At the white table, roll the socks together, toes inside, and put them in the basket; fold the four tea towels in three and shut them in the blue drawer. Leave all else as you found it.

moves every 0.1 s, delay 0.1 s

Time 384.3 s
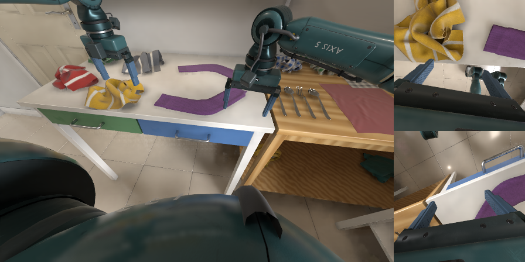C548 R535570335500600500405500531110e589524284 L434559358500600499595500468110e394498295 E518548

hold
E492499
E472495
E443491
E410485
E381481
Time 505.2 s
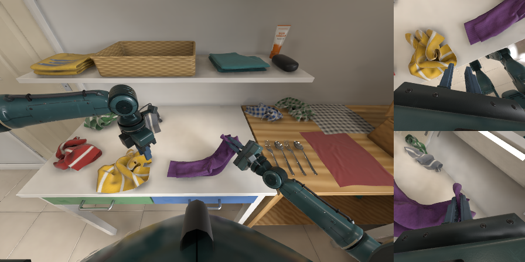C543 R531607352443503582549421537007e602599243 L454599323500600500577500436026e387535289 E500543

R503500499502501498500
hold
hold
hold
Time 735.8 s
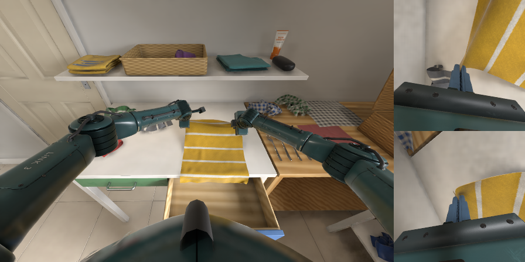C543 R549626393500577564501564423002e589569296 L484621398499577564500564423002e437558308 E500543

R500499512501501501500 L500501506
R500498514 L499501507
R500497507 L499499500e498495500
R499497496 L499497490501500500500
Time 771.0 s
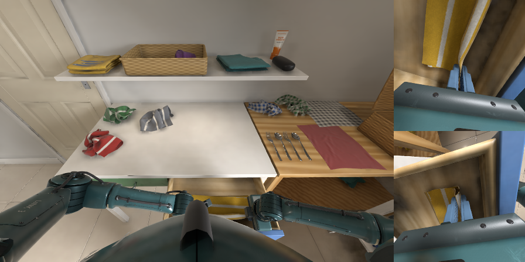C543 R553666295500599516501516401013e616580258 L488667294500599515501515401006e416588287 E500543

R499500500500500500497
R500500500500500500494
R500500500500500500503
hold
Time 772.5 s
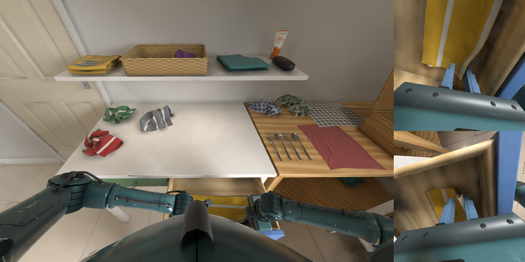C543 R553665295500599515501515401022e616580258 L488666294500599515501515401022e416588287 E500543

R500484497496500500500 L499484496497501500500
R500483499496500500500 L499483498497500500500
R500482501 L500482501497500500500
R500482502498500499500 L501482504
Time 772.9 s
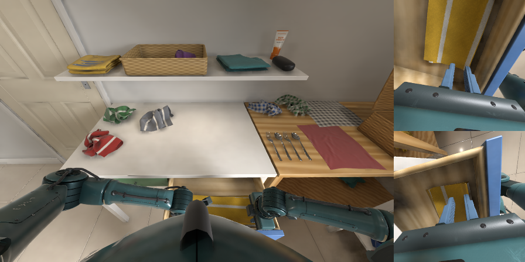C543 R553659293500600510501510400022e617577259 L487660292500600510501510400022e414586288 E500543

R500482504498500500500 L501482504498500500500
R499482506498500500500 L500482505
R500484508 L500483508
R500485510 L499485510
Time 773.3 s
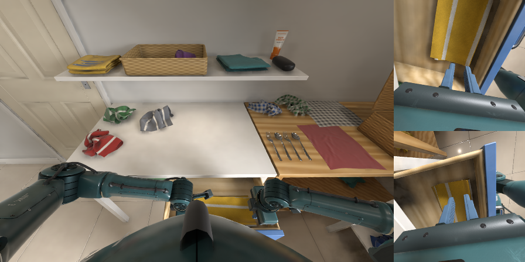C543 R553651295500600507501507400022e618574260 L488652294500600507501507400022e413582290 E500543

R500486510 L500486511
R500488510 L500488509
R500491507 L500491507
R500494505 L500494505
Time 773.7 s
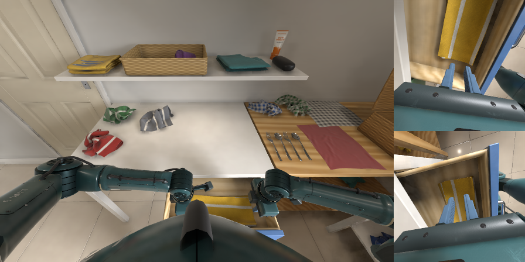C543 R553645299500600507501507400022e618573262 L488646298500600507501507400022e413579292 E500543

hold
R500499501
L500500500
hold
L499499500
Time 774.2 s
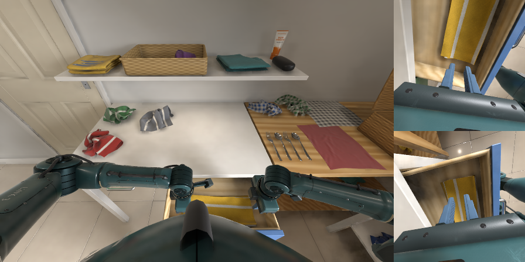C543 R553644300500600507501507400022e618572263 L488644300500600507501507400022e413579293 E500543

L496496502e497494502
L491490504501499500503
L483481508501498500500
L476473512502497500503
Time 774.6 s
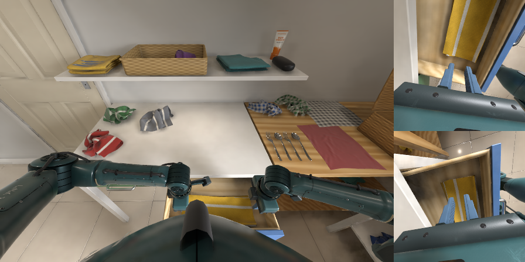C543 R553644300500600507501507400022e618572263 L485642301500600508502508400025e411577293 E500543

L472468514503496500500
L470466514503496500500
L468467515503496500500
L466469517502496500504
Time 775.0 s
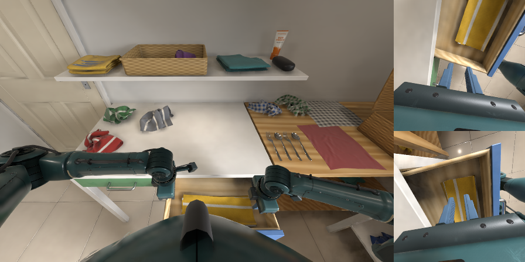C543 R553644300500600507501507400022e618572263 L473628307500599512507512401028e400569291 E500543

L463478519502496500500
L460488521502497500500
L457493522501497500500
L457493523501498501504
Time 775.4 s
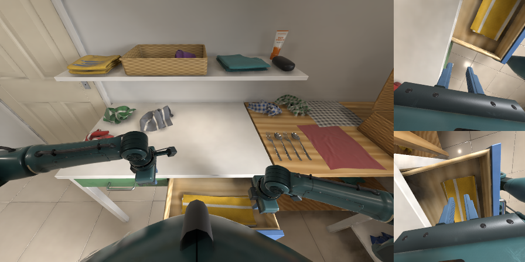C543 R553644300500600507501507400022e618572263 L457620315499599515512515402032e387560284 E500543

L457492523501498501500
L457492523502497500500
L458493522502497500500e483485481
L457493523502497501503
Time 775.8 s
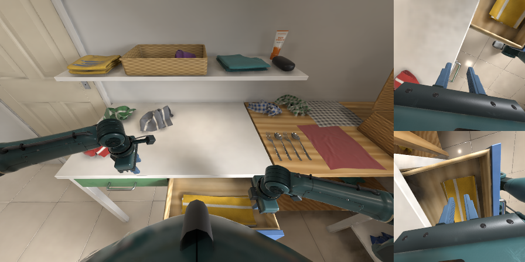C543 R553644300500600507501507400022e618572263 L439617325498599517516517403036e378555275 E500543

L457493523
L457493522501498500500
L456492523502497500500
L457493523502497500503
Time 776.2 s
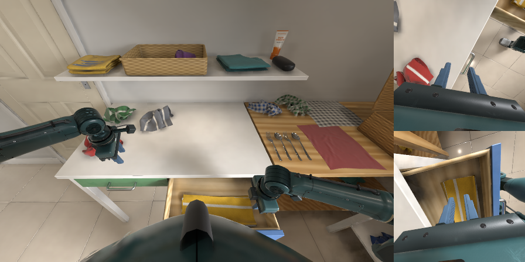C543 R553644300500600507501507400022e618572263 L421614334497598518518518403039e373550269 E500543

L457496523502497501500
L457501522502497501500
L458507521502497501500
L458511521502496501500
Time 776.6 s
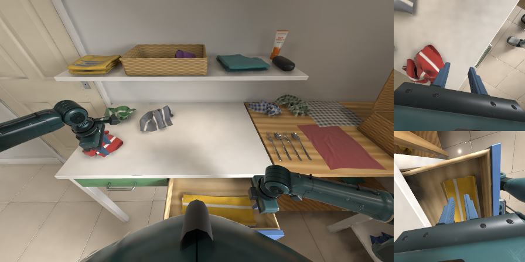C543 R553644300500600507501507400022e618572263 L402614344496598520522521405042e371549266 E500543

L461512521502496501500
L464511520502497501500
L472508515501498501500e503499505
L483505509
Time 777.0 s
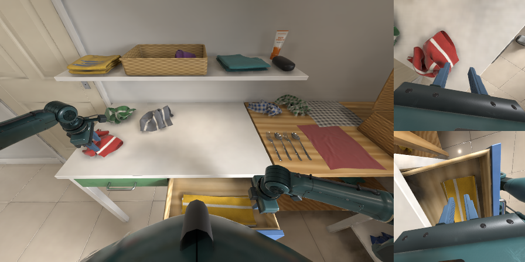C543 R553644300500600507501507400022e618572263 L386618352494597522527523407042e372550267 E500543

L492502505501499501500
hold
hold
hold
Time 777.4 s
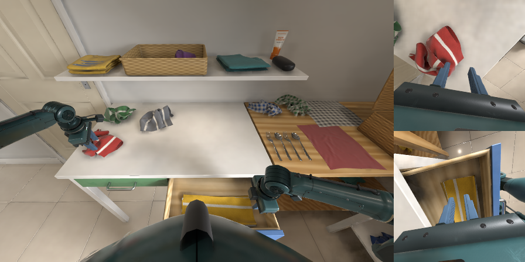C543 R553644300500600507501507400022e618572263 L383619354493597523528524407042e373550269 E500543

L500501500499502500500
L500503501499504501500
L500505503498508502500
L501507504497511503500
L501508504496513503500
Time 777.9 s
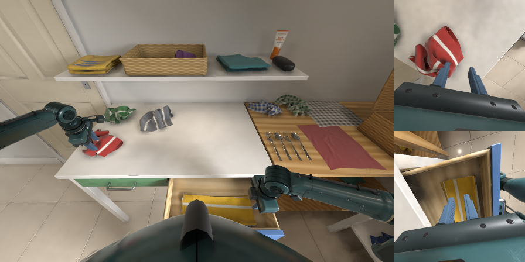C543 R553644300500600507501507400022e618572263 L383620354493597522521523405042e374550270 E500543

L500509504496515504497
L499509505496515504500
L500509505496514504500
L500508505496514504500
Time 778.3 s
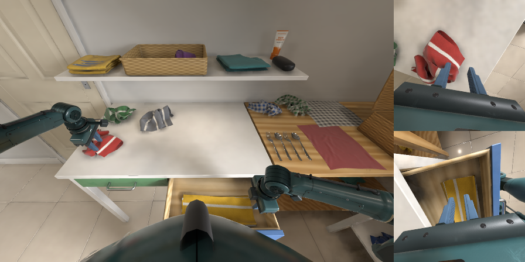C543 R553644300500600507501507400022e618572263 L383624356492598518500518402039e376552274 E500543

L500508505496515504500
L500508505496515504500
L500509505496514504500
L500509505496514504500
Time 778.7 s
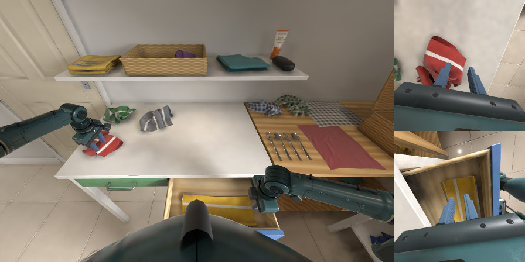C543 R553644300500600507501507400022e618572263 L383628358490599514479511403039e380554278 E500543

L500509505495514504500
L500508505495514504500
L500509505496514504500
L500513504498509503500
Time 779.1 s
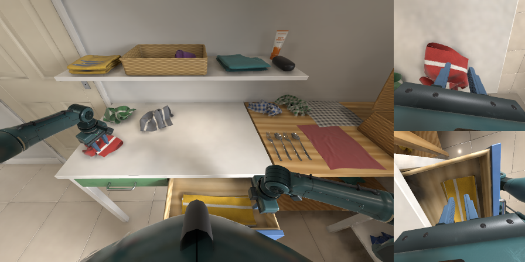C543 R553644300500600507501507400022e618572263 L383631360487599509459503409039e384556283 E500543

L500518503499504501500
L500520504
L500519503
L500515502
